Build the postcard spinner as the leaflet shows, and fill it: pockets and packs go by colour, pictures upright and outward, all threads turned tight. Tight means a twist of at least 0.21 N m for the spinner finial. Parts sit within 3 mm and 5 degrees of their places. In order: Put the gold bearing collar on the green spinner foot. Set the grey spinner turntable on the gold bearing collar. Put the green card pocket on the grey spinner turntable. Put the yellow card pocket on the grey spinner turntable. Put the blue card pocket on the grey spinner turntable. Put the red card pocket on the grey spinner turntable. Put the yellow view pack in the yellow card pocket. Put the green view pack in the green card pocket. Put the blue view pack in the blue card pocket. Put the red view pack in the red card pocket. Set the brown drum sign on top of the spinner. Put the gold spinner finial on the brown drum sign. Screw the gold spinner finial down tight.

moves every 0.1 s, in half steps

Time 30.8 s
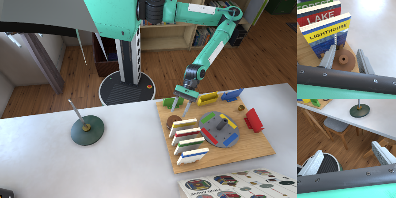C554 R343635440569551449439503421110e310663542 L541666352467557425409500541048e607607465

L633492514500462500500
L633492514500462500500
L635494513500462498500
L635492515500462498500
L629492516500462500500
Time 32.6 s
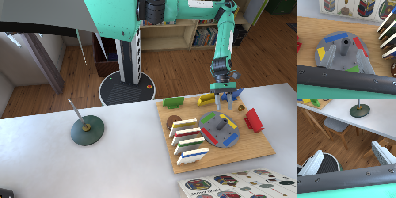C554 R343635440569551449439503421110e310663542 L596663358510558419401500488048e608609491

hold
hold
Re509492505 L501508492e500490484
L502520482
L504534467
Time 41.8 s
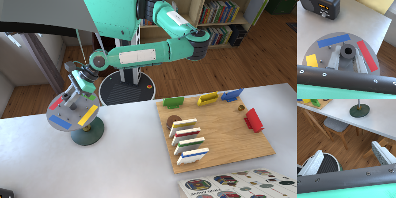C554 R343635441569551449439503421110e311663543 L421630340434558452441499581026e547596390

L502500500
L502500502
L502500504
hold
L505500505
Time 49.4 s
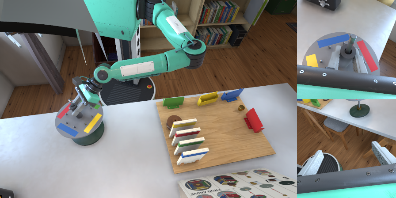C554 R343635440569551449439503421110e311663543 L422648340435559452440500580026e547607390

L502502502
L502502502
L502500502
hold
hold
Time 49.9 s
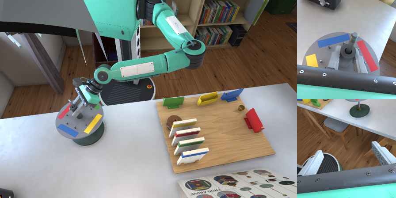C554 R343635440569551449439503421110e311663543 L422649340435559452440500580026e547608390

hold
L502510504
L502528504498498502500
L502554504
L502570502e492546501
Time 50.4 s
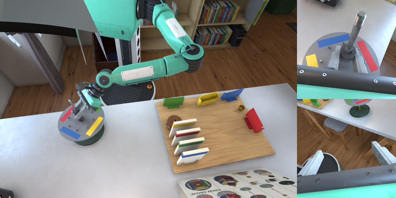C554 R343635440569551449439503421110e311663543 L422658340435558451440500580026e547613390

L502576502e494546503
L502570504e497544504
L502552504e494532503
L502534504
L502518502
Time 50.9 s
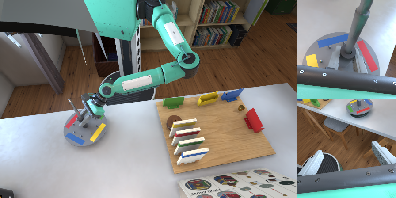C554 R343635440569551449439503421110e311663543 L422673340435558451440500580026e545623391

L502512502
L502506502
hold
hold
L502500502500500500518
hold
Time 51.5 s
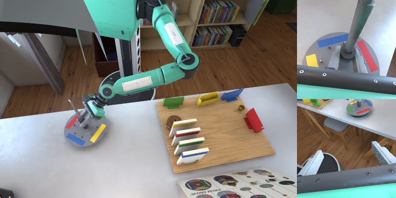C554 R343635441569551449439503421110e311663543 L422674340435558451440500580028e545624391

hold
hold
L507492505
L513480510
L526462517
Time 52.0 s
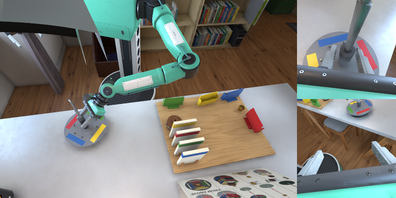C554 R343635440569551449439503421110e311663543 L423673340435558451440500580044e547624392

L538442528e542460511
L551430534
L555430537500502500500
L569444538500506500482
L591466537500510500500e587460552
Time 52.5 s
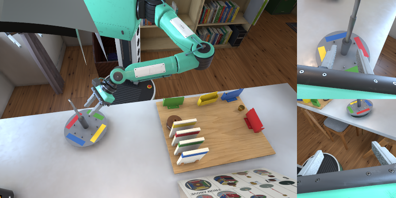C554 R343635441569551449439503421110e311663543 L436657349434558452441500581036e562613398

L607488537502512500500e597466566
L616498538502514500500e599470578
L618504538502514500500e593472585
L620506537500516500500e588474592
L618506538500516498500
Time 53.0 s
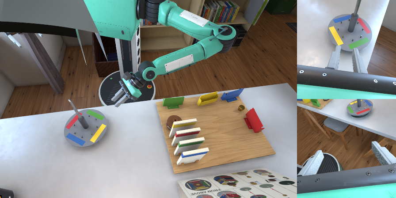C554 R343635440569551449439503421110e311663543 L465657359429559460451500587026e587606420

L618506538502516498500
L617506536502516500500
L619506535502516500500
L618506538500514500500
L618504538500516500500
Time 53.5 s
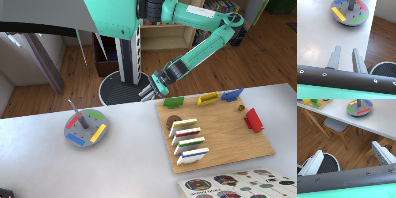C554 R343635440569551449439503421110e311662543 L497658369425560470463500593026e603606448

L618504538500516498500
L617504536500516498500e519504586
L617504536500516498500e514508581
L615504536502516500500e509512571
L615504536502514500500e508506562
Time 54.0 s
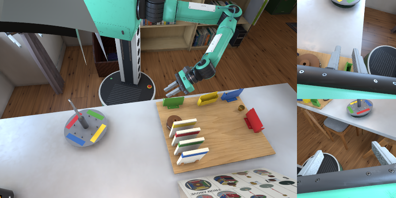C554 R343635440569551449439503421110e311663542 L527660379423560481476501597026e608607472

L609506535500514498500e504502550
L590506529500512498500e502500536
L559502519502508498500e500504518
L532500510502504498500
L513500504
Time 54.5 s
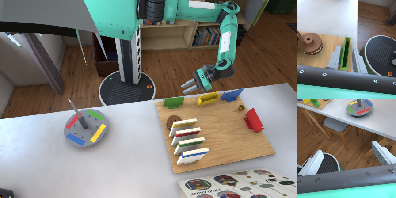C554 R343635440569551449439503421110e311662542 L547661385422561487484500599026e609608481

hold
hold
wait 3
L500500500
hold
L500500502
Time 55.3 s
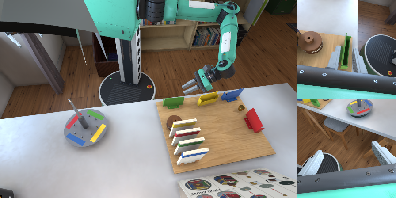C554 R343635440569551449439503421110e311662542 L548661385422561488484500599026e609608481

hold
hold
L492510501
L482524498
L469540494
L461550493
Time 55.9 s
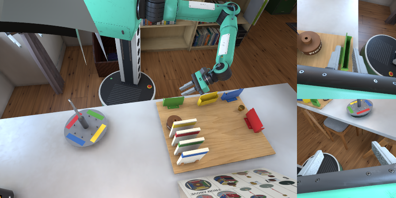C554 R343635440569551449439503421110e311662543 L545666384422561488485500599026e609608478

L459552495
L464546499
L471538498
L480528499
L486516500
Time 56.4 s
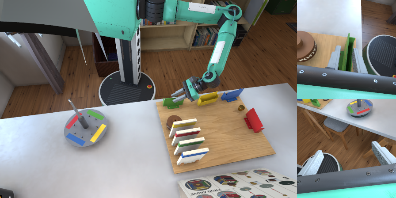C554 R343635440569551449439503421110e311662542 L536678382422561488485500599026e608607469

L492508501
hold
hold
L500498502500500498474
hold
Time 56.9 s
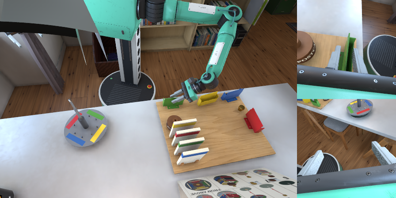C554 R343635440569551449439503421110e311663543 L535679382422562488484500599023e608607468

L500498502500500500500
hold
hold
hold
L498482502
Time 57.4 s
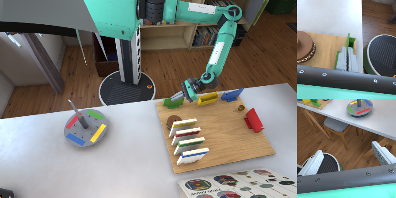C554 R343635440569551449439503421110e311663543 L535679382422562488484500599002e608607468

L488466500500502500500
L453460492500508500500
L413464483500514500500
L386474478500518500500
L378480477500518500500
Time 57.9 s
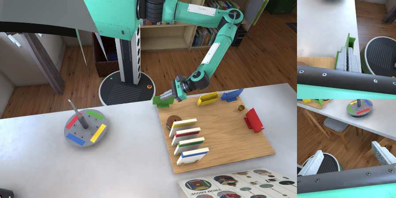C554 R343635440569551449439503421110e311662543 L516671378421562496495500600002e606607458

L374482477500518500500
L374482477498518500500e453494385
L376484477498520500500e445488382
L376482475500520500500
L376484477500520500500
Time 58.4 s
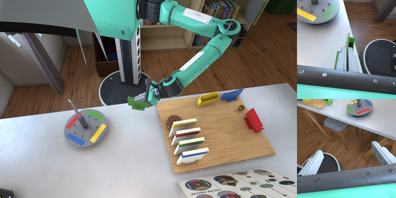C554 R343635440569551449439503421110e311663543 L482667371422562511513500599002e593605428

L376482477498518502500
L376484477500518502500e411496400
L378484475500518500500e397490404
L376482475498520500500
L376484477498520500500
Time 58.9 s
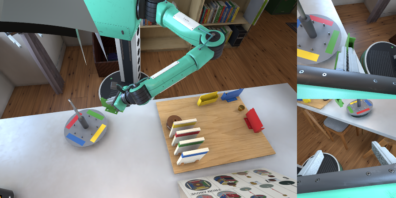C554 R343635440569551449439503421110e311663543 L449663364425562524531500595002e568604402

L380486479500518500500
L393492479500516500500e390506443
L426502485498512502500e417508462
L461510493498506502500e451512480
L488510498
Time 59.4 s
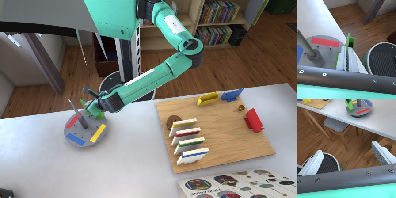C554 R343635440569551449439503421110e312662543 L428663360428562533542500591002e545606389

hold
hold
hold
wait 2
L504496501
hold
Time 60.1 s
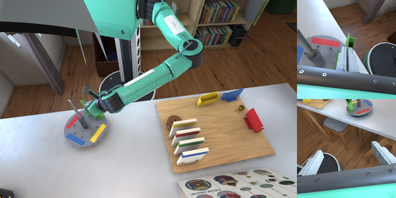C554 R343635440569551449439503421110e312662543 L428664359428562532541500591002e545607389

L504498501
hold
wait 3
L502502500
L502504498
L502506498
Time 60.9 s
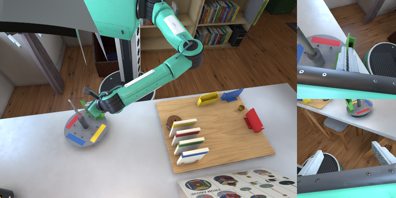C554 R343635440569551449439503421110e312662543 L429664359428562532541501591002e545607389

L502506498
L502506500
L500506500500502500500
L500508500
L502508500
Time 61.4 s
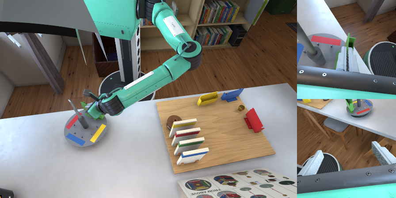C554 R343635440569551449439503421110e312662543 L428667358429562533542500591002e544609389

L502508502
L502508502
L502508502
L502508502
L502510502
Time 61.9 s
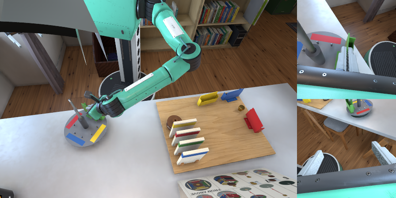C554 R343635440569551449439503421110e312662543 L429669358429562533542500591002e543610389

L502510502
L502508502
L500506502
hold
L502498502
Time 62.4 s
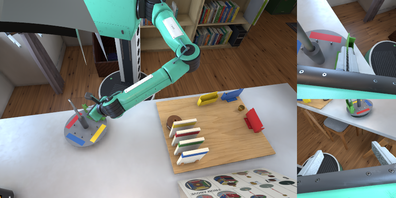C554 R343635441569551449439503421110e312662543 L428671358429562533542501591002e543611389

hold
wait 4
L502498502500500500516
hold
hold
hold
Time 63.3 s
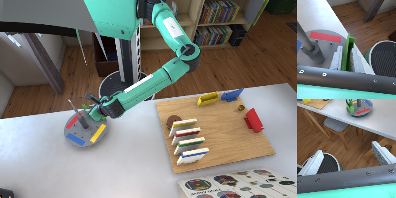C554 R343635440569551449439503421110e312662543 L429671358429562533542500591018e543611389

hold
L508488499
L517474494
L533452488
L550436482500498500508
L575438489500494500500
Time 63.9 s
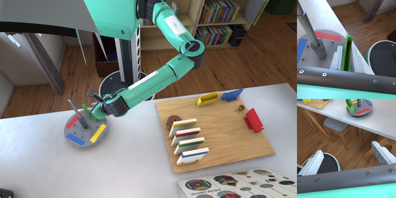C554 R343635440569551449439503421110e312662543 L435663356428562533542500591022e548607391

L597458504500490500500
Re498498498 L615478520500488500500e600482556
L623492529500486500500e605490567
L625500533500484500500e604498578
L625504533500482500500e600502586
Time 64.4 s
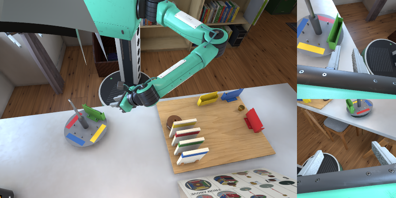C554 R343635440569551449439503421110e312662543 L464657361425562523530501595026e574604407

L625502533500482500500e590500592
L623502533502484500500e582504594
L625500533502484500500e575504603
L625502533500484500500e568506606
L625502533500484500500e560508607
